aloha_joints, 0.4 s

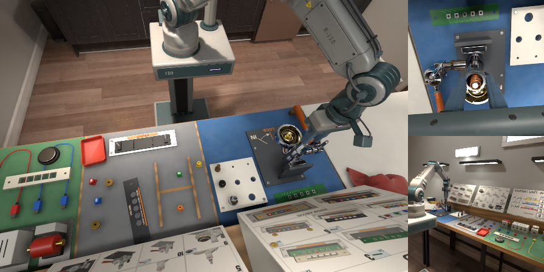R joints -29 47 2 68 -2 66 30, 607 323 214, 0 0 -100, 3 -100 0, 30. Torso joints 566. Base. Camera 826 -71 707, -48 14 -87, 18 98 6
[-0.513, 0.814, 0.040, 1.184, -0.035, 1.149, 0.524, 0.27, 0.566, 0.000, 0.000, 0.000]

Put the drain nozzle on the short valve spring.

[-0.511, 0.805, 0.040, 1.181, -0.034, 1.160, 0.522, 0.45, 0.566, 0.000, 0.000, 0.000]
